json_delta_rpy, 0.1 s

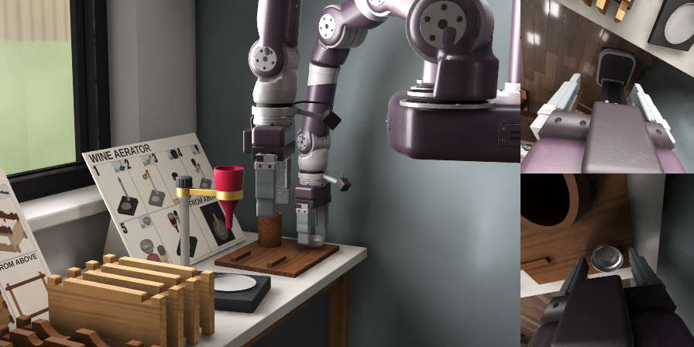R 351 -430 43, -1 1 -100, -31 -95 0, 76. L 319 140 240, 0 0 -100, 0 -100 0, 94. Base. Camera 70 1258 481, 23 -96 -17, -97 -24 0

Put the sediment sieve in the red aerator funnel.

{"right": {"position": {"x": -0.1, "y": -0.2, "z": -0.6}}}
